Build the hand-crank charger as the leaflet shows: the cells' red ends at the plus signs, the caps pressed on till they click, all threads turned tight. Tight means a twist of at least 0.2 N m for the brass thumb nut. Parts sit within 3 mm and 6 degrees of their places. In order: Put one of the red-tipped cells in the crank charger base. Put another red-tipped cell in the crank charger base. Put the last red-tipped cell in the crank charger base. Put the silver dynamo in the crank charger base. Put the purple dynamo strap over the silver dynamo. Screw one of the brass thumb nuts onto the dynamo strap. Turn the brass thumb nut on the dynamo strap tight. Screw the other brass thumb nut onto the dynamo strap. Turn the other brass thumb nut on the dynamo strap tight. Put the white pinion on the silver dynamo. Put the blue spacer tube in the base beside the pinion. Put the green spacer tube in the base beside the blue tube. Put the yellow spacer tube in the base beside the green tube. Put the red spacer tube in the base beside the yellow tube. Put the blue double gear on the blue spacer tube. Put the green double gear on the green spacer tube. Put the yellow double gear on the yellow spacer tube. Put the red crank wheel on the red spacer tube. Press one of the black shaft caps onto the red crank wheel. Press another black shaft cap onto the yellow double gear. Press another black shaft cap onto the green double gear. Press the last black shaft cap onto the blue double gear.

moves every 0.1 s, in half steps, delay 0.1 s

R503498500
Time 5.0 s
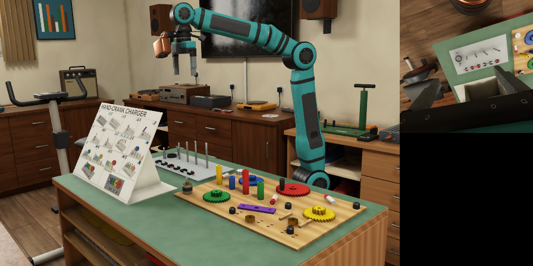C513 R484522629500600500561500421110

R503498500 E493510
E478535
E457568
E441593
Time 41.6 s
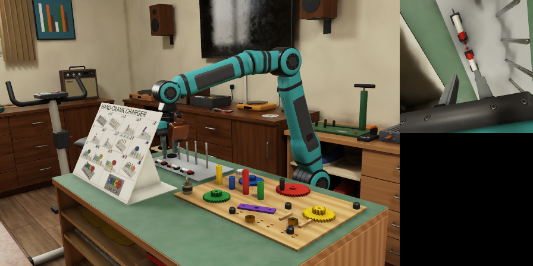C513 R472592583500600501586500551037

R589472346497530501504
R588472345498530499500
R584474345498530499504
R571476341498530499500
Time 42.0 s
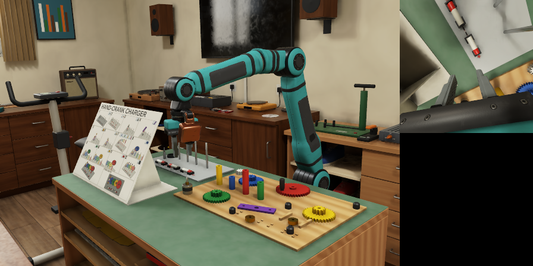C513 R486588558500600501593500536045

R552482340498528499503
R517496354498524499500
R487512378498518499500
R473526417
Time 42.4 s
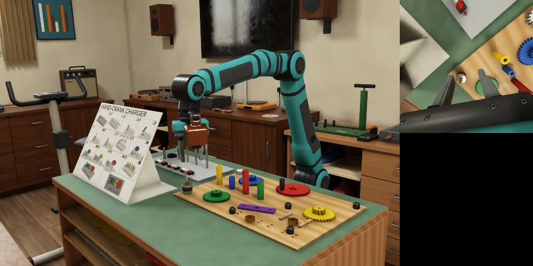C513 R491587534500600501598500522048

R478532452498506500500
R490522480
hold
hold
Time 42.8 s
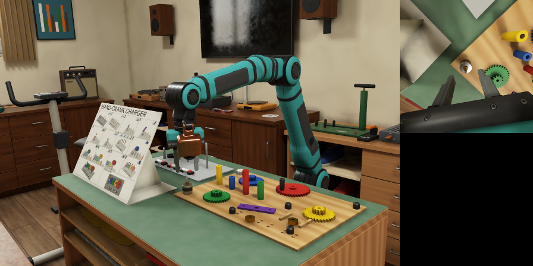C513 R489591527500600500598500519048

R500500502
hold
hold
hold
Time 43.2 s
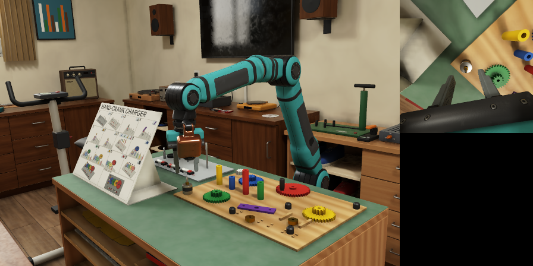C513 R488591527500600500598500519048

hold
R499496504
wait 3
R500498502
hold
hold
R502518502
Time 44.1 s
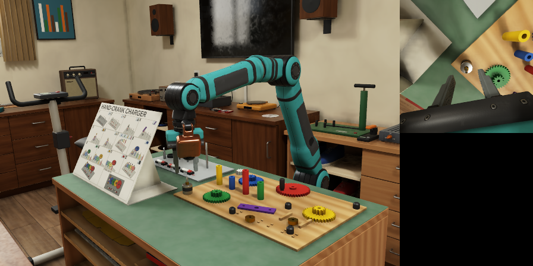C513 R488591528500600500598500519048

R502538502
R502558502
R500564502
R502560502
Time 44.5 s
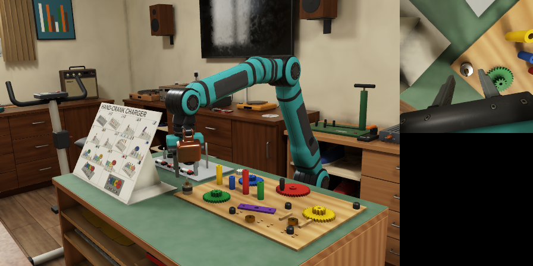C513 R488598528500600500598500519048

R502548502
R502530502
hold
hold
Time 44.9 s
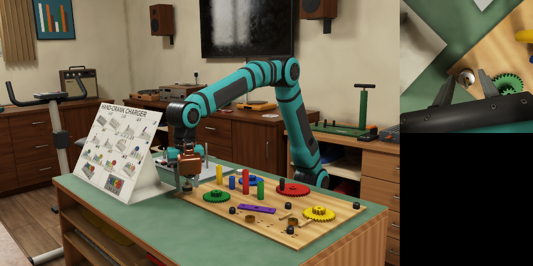C513 R488606528500600500598500519048

hold
hold
R500496502500500500460
R500496502500500500460
R500496502500500500460
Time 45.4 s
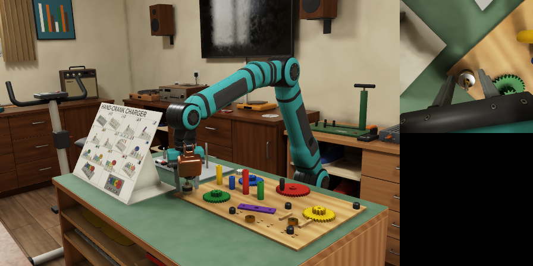C513 R488606528500600500598500519031

R502498502
hold
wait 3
R507490526
R510480553500502500500
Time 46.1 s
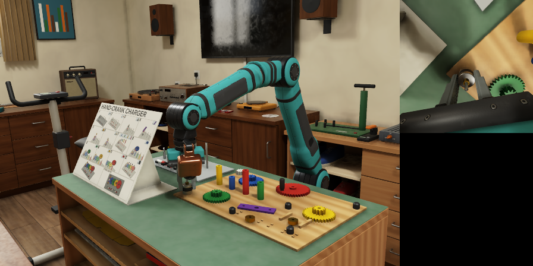C513 R488606528500600500598500519031

R510466594500504500500
R503454623500506500500
R489446643500506500500
R477442652500508500500
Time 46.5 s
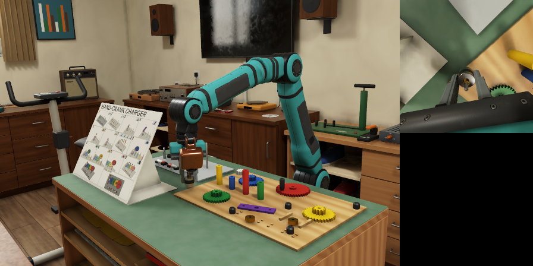C513 R489601543500600500599500517031

R467442657500508500500
R461442658502508500500
R459446658502508500500
R458446658502508500500
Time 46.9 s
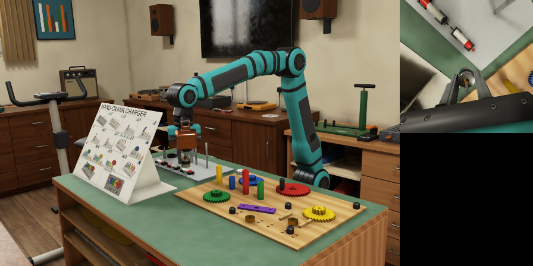C513 R484592568500600499599500513031

R458450658502508500500
R458450658502506500500
R458452659502506500500
R459454659502508500500
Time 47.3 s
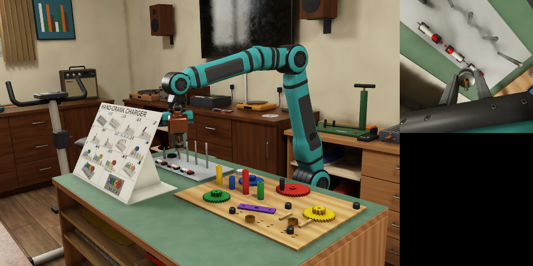C513 R477584593500600500600500509031

R458468661502508502500
R458488657502508502500
R463530646502506500500
R468568625502506500500
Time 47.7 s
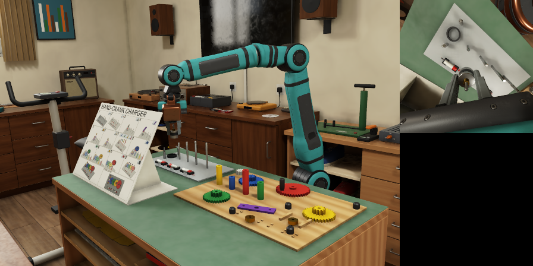C513 R470580619500600500600500504031

R476596591
R484600558
R493584528
R498562512
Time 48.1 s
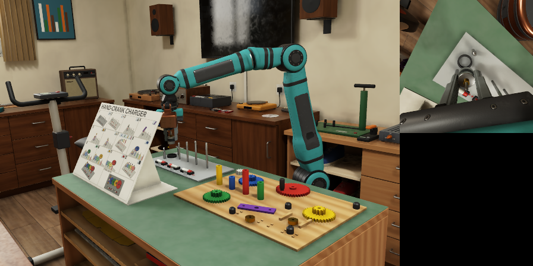C513 R466595634500600500600500502031

R502534504
hold
R502502500
hold
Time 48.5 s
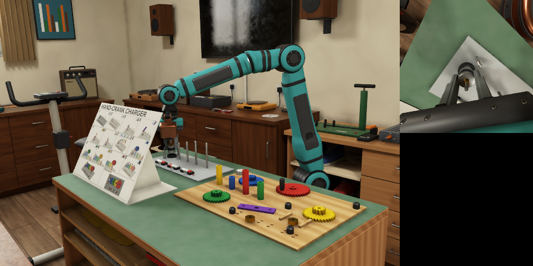C513 R466601635500600501600500502031

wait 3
R504496498
R504496496
hold
hold
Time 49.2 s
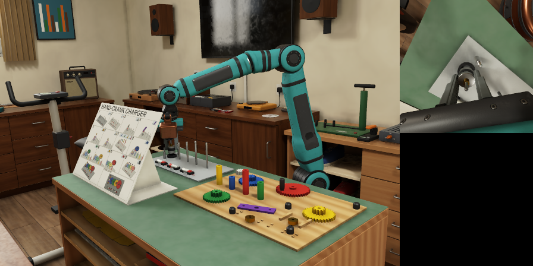C513 R466601634500600501600500502031

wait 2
R502498500
R502500498500502500500
R502504498
R502506498
R502508500
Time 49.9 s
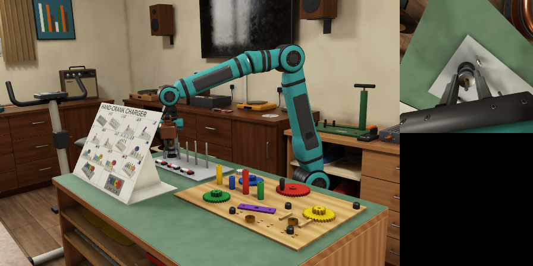C513 R466602634500600501600500502031

R502510500
R504510500
R504510500
R504510500
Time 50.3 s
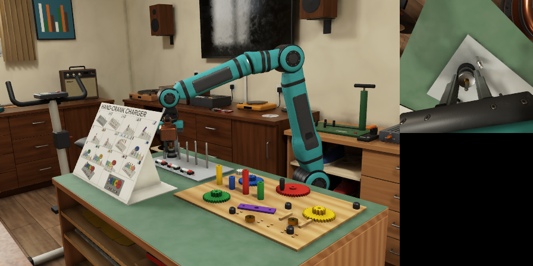C513 R466604634500600501600500502031

R502510500
R502506500
hold
hold
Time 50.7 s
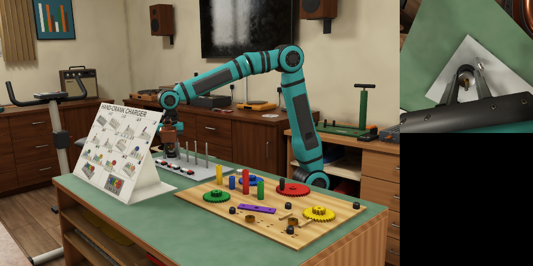C513 R466606634500600501600500502031

hold
R502498500500500500510
hold
hold
hold
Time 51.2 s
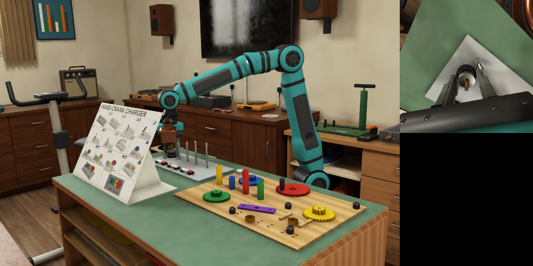C513 R466606634500600501600500502041

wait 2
R502470500
R504438496
R510400482500496500500
R523382460500490500500
